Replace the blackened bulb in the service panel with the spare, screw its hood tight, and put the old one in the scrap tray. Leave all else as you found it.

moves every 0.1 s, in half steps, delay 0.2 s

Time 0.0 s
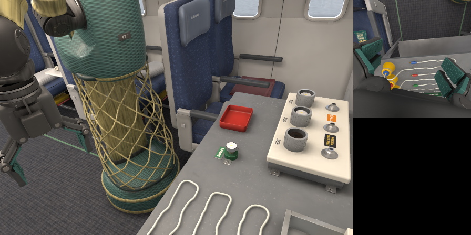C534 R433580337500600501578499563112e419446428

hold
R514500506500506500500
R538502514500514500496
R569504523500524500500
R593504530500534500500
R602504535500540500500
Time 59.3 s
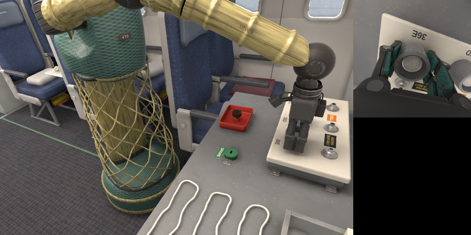C534 R574618384500600500564500577053e473513426

R503498503500612497500
R501498501500612497500
R501498501500612497500
R503498503500612497500
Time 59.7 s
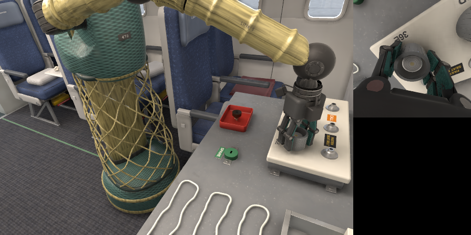C534 R574618384500600500600500504053e476511431

R503498503500612497500
R503498503500612497500e514492523
R503498503499606499500
R503496503499566499500
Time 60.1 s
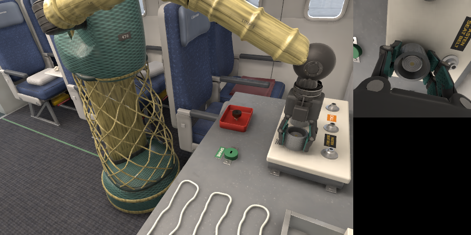C534 R574618384499600500570501429053e479510436

R503496503499524499500
hold
hold
R500498500500500500500
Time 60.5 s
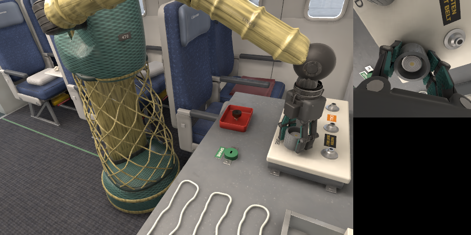C534 R574619384499600500537501407053e481510438

hold
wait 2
R500500500500500500500
hold
hold
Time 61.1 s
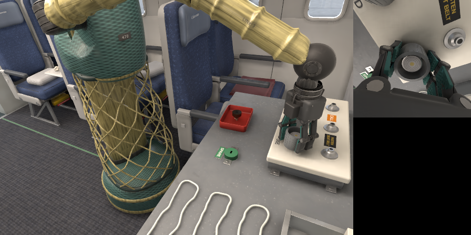C534 R574619384499600500536501407053e481510438

hold
R500500500500498500515
R501498501499496499500
R503496503499486499500
R501496501500448500500
R500500500500408500500
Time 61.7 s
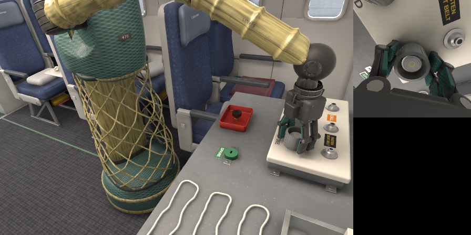C534 R575618384500600500538500407068e480509438

R499502499500392500500
R499500501499388501500
R499498501499388501500
R499500501500388500500e481508468
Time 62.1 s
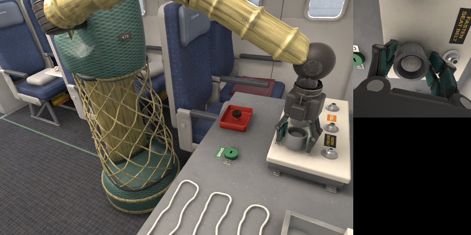C534 R575618384500600500587500450068e478510434

R499502499500388500500
R500500497500388500500
R501498501499388501500
R501498501499388501500
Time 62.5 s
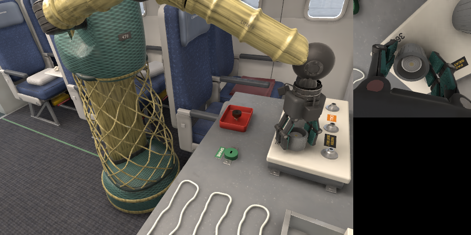C534 R575618384500600500595500531068e474512428

R499500501500388500500e482514473
R499502499500388500500
R499500499499388501500
R501498501499388501500
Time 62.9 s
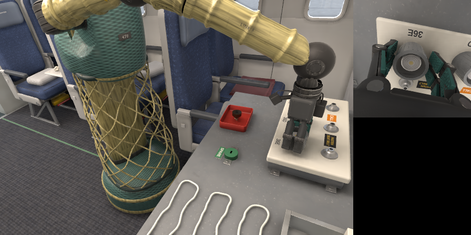C534 R575618384500600500541500591068e471514423

R500500503500390500500e486518477
R499502501500392500500
R499500499500394500500
R500498500499394501500
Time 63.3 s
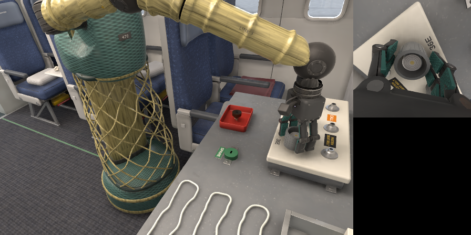C534 R575618384500600500461500592068e468517419

R500500503499394501500
R500502500500394500500e488518484
R499500499500394500500
R499500499500392500500
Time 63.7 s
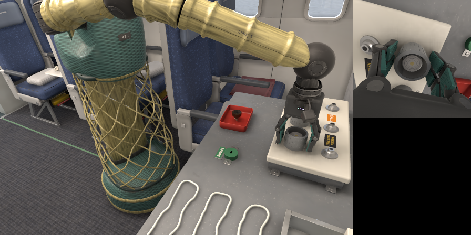C534 R575618384500600500407500537068e466520417

R500498503499392501500e493518487
R501500501499394501500
R500500500500420500475
R500500500500464500500
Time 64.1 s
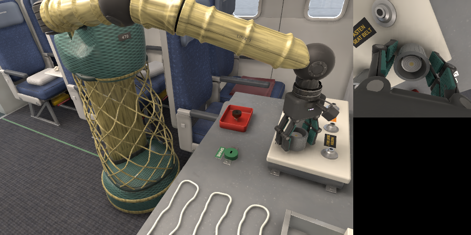C534 R575618384500600500409500459068e464524414

R499500501500518500500
R500500503500568500500
R500498500500596500500
R501498499500606500500e508490512
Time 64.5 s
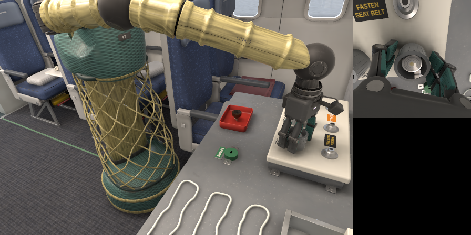C534 R575618384500600500414500449065e465523414

R501498499500606500500
R500498500500606500500
R500498500499608499500
R500498500499608499500e507484510
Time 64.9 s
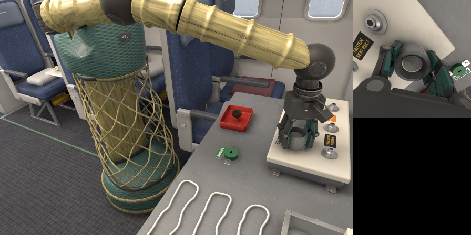C534 R575618384500600500403500523053e467521417

R500498500500608500500
R500498500499606499500
R500498500499606499500
R500498500500610500500
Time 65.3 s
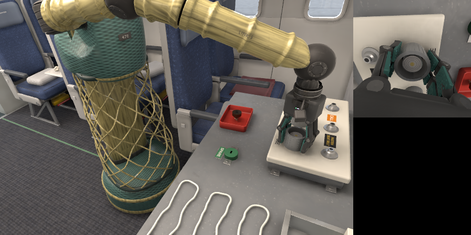C534 R575619384500600500449500586053e469518420

R500498500500612500500e508486517
R501498501499612499500
R501498501500612500500
R501498501501612499500
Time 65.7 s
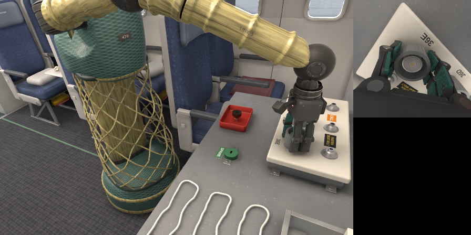C534 R575619384500600500528500596053e471515424

R501498501500612497500
R501498501499612499500e511488517
R501498501501612499500
R503498503501612499500
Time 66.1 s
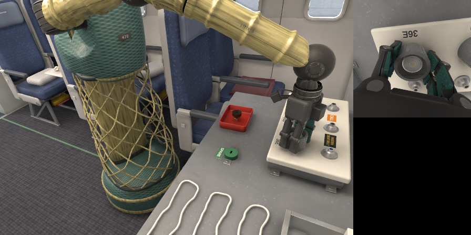C534 R575619384500600500590501544053e474512428

R503498503500612497500
R503498503500612497500
R503496503500612497500
R503496503499612499500
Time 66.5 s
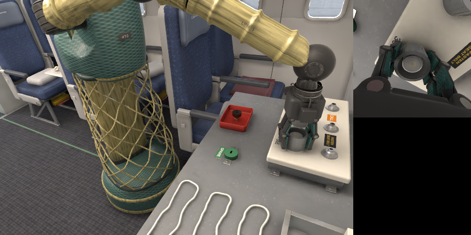C534 R574619384499600500593501463053e478511433

R503496503499604499500
R504496502499566499500
R504496502499524499500
R504496502499504499500
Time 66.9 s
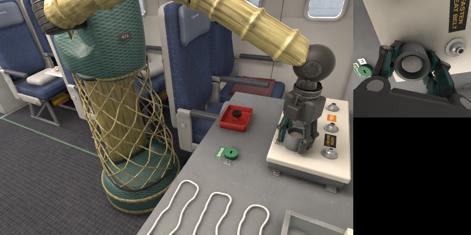C534 R574619384499600500541501409053e481510438

hold
R501500501500500500500
hold
hold
hold
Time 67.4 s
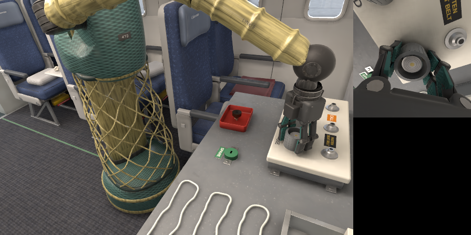C534 R574619384499600501536501407053e481510439

R500500500500500500500
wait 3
R501500501500498500514
R503498503499496499500
R503496503499486499500e492496486
R501498501499448499500
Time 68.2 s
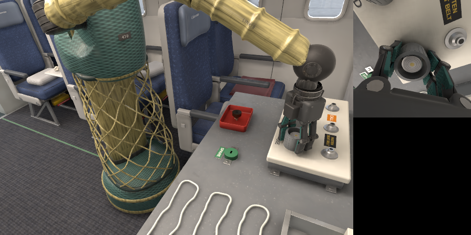C534 R575619384499600500537500407066e481510439

R499500499500412500500e479504470
R500500500500394500500
R500500500500392500500
R500500500499392501500
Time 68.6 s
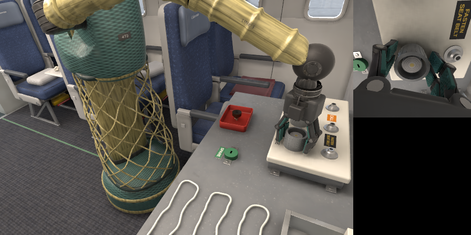C534 R575619384500600500580500440067e477510433

R500500500499392501500
R500498500500392500500e481510471
R499500501500392500500
R499500499499392501500
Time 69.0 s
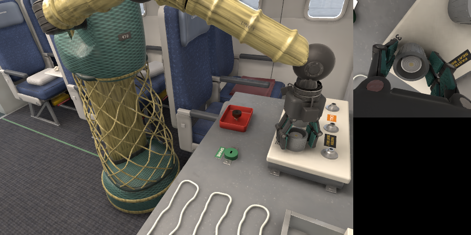C534 R575619384500600500599500516067e474512428

R500500500499392501500
R500498500499392501500
R499500501501392501500e485516478
R499500501501392501500
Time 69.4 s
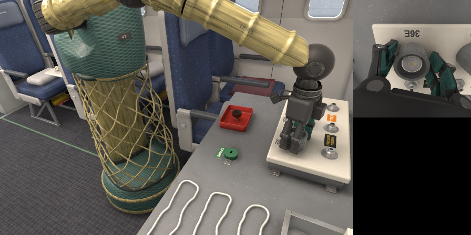C534 R575619384500600499557500582067e471514424

R500500500500392500500
R501500501500392500500
R501500501500392500500e486518483
R500500500500392500500
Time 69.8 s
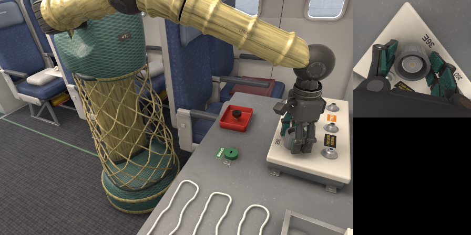C534 R575619384500600500480500598067e469517420

R499502499499390501500
R500500500499392501500e489514488
R500498503500400500476
R499498501500440500500
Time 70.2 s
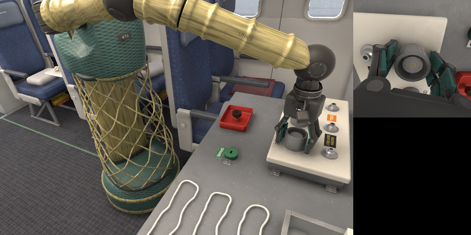C534 R575619384499600500415500553067e467521417

R500500500500488500500
R500502500500542500500
R500502500500580497500
R500502500500598497500e507488507
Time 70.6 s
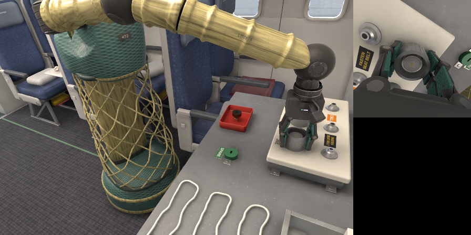C534 R575619384500600500408500540053e466521417

R500502500500602500500
R500502500500602500500
R501502501499600499500e510486510
R501502501500600500500
